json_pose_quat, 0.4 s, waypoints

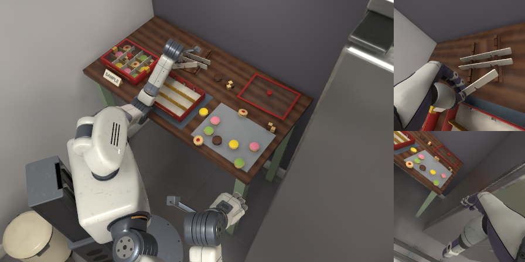R 320 -231 335, 0 0 -100, 82 57 0, 96, tips 15 -12 123, 21 106 124, 4 106 125, -13 107 122, -28 104 102. L 445 604 99, 1 4 -100, -26 -96 -4, 0, tips 15 -40 124, 24 -53 125, 6 -53 125, -10 -43 56, -22 -42 51. Base. Camera 167 -507 1238, 17 52 -83, 94 -33 -1
{"right": {"position": [0.320, -0.231, 0.335], "rotation": [0.000, 0.462, 0.887, 0.001], "gripper": 0.096, "thumb": [0.015, -0.012, 0.123], "index": [0.021, 0.106, 0.124], "middle": [0.004, 0.106, 0.125], "ring": [-0.013, 0.107, 0.122], "little": [-0.028, 0.104, 0.102]}, "left": {"position": [0.445, 0.604, 0.099], "rotation": [0.020, -0.991, 0.133, -0.001], "gripper": 0.000, "thumb": [0.015, -0.040, 0.124], "index": [0.024, -0.053, 0.125], "middle": [0.006, -0.053, 0.125], "ring": [-0.010, -0.043, 0.056], "little": [-0.022, -0.042, 0.051]}, "base": [0.000, 0.000, 0.000]}

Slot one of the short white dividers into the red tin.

{"right": {"position": [0.320, -0.230, 0.336]}, "left": {"position": [0.425, 0.591, 0.099], "rotation": [0.019, -0.932, 0.363, -0.009], "thumb": [0.016, -0.049, 0.121], "index": [0.023, -0.049, 0.124], "middle": [0.006, -0.048, 0.123], "ring": [-0.011, -0.043, 0.055], "little": [-0.021, -0.042, 0.051]}, "base": [0.000, 0.000, 0.001]}
